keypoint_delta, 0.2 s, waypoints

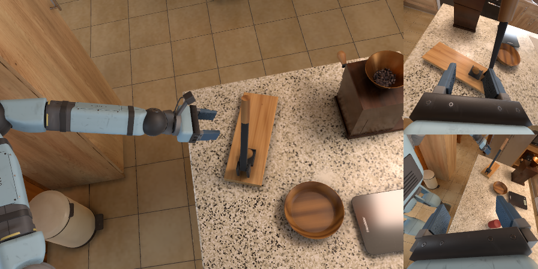R -62 715 -276, -24 47 85, 82 -36 43, 94. L -113 954 471, 90 43 9, 13 -7 -99, 56. Camera 1149, -14 90 42, 99 15 0

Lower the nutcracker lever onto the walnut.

R500500500 L498472488507498525484502529
